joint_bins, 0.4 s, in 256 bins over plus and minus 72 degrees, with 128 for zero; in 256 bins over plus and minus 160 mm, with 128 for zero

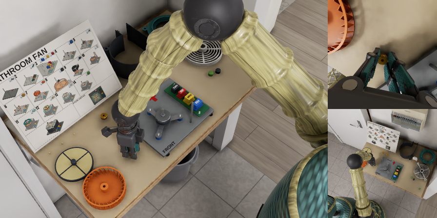R joints 138 -10 8 114 4 -22 -6, 661 -91 890, 1 0 -100, 27 -96 0, 21. Torso joints 648. Base. Camera 242 423 2008, 29 -52 -80, -87 -49 0

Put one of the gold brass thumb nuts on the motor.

133 135 131 131 113 125 109 0 128 128 128 128
